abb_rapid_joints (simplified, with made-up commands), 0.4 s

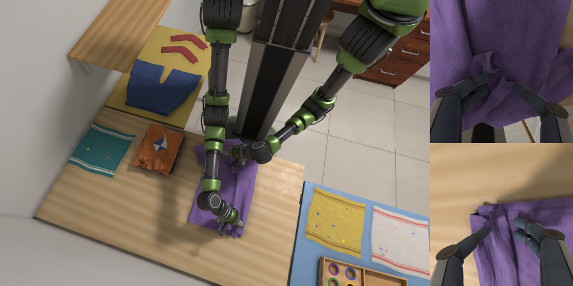R joints -13 26 58 51 -68 87, 643 9 33, 17 18 -97, 0 -98 -19, 40, tips 0 -29 145, 12 28 147, -12 29 147. L joints -33 -9 104 44 -72 113, 351 -64 40, 0 -17 -99, -8 -98 17, 45, tips 0 31 146, 12 -31 146, -12 -30 147. Torso joints 628. Base. Camera 727 -52 1081, -39 -11 -91, -30 95 1
T_ROB_R: MoveAbsJ [-12.9,26.2,57.8,50.9,-68.3,87.1], v10, fine, tool0;
T_ROB_R: g_MoveTo 40.0;
T_ROB_R: Set_thumb [0.0,-28.7,145.4];
T_ROB_R: Set_index [11.5,28.0,146.9];
T_ROB_R: Set_middle [-11.5,28.6,146.8];
T_ROB_L: MoveAbsJ [-33.0,-8.5,104.1,44.4,-71.8,112.9], v10, fine, tool0;
T_ROB_L: g_MoveTo 44.7;
T_ROB_L: Set_thumb [0.0,31.4,145.5];
T_ROB_L: Set_index [11.5,-30.7,146.5];
T_ROB_L: Set_middle [-11.5,-30.0,146.7];
Set_torso [628.0];
Set_base [0.0,0.0,0.0];

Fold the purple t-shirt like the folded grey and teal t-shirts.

T_ROB_R: MoveAbsJ [-13.0,26.8,58.7,43.4,-70.8,90.9], v80, fine, tool0;
T_ROB_R: g_MoveTo 39.8;
T_ROB_R: Set_thumb [0.0,-29.3,145.5];
T_ROB_R: Set_index [11.5,28.7,146.9];
T_ROB_R: Set_middle [-11.5,27.7,146.8];
T_ROB_L: MoveAbsJ [-33.2,-7.4,101.2,50.3,-66.2,111.4], v80, fine, tool0;
T_ROB_L: Set_thumb [0.0,31.4,145.6];
T_ROB_L: Set_index [11.5,-30.8,146.4];
T_ROB_L: Set_middle [-11.5,-30.2,146.6];
